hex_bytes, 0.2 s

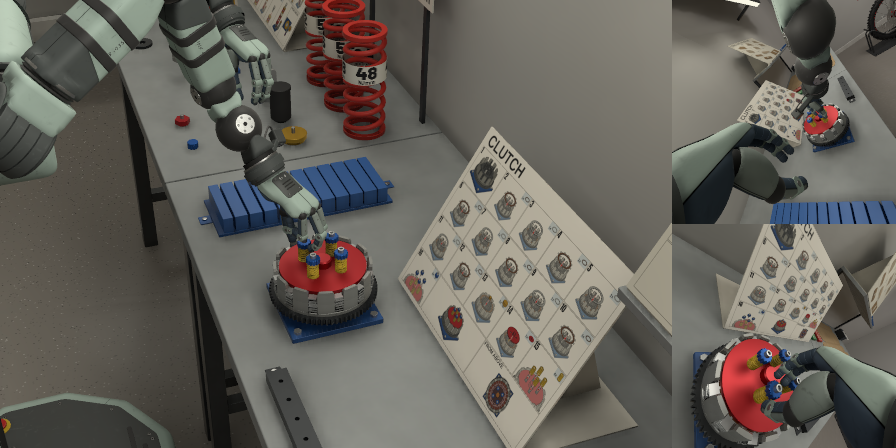R -60 933 1306, 5 100 -4, 81 -6 -58, 28, tips 12 19 105, 20 60 105, 6 60 105, -8 34 56. L -153 801 1535, 4 96 -26, -76 20 62, 29, tips 13 -18 105, 20 -60 105, 5 -60 106, -8 -34 55. Base. Camera 1054, -1 57 82, 100 1 0

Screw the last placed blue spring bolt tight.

8058028057FC82F458A468008008008008008008008008008008008008058037FE800800800A3E800800800800800800800800800800800800800800800
